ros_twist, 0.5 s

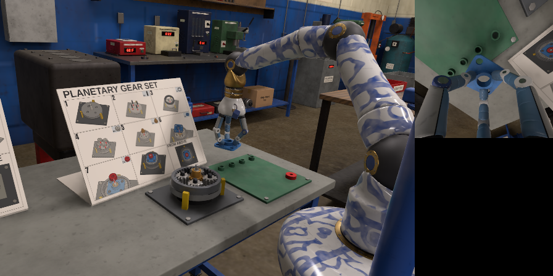R 607 32 75, 1 1 -100, 80 60 1, 32, tips 0 -24 146, 21 12 146, -20 11 146. Base. Camera -279 599 444, 83 -46 -33, -46 -89 7

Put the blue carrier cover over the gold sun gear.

twist: {linear: {x: -0.181, y: 0.152, z: 0.051}, angular: {x: 0.00, y: 0.01, z: -0.33}}
gripper: {position: 0.017}
thumb: {thumb_x: 0.000, thumb_y: 0.000, thumb_z: 0.000}
index: {index_x: 0.000, index_y: 0.000, index_z: 0.000}
middle: {middle_x: 0.000, middle_y: 0.000, middle_z: 0.000}
cmd_vel: {linear: {x: 0.000, y: 0.000}, angular: {z: 0.000}}
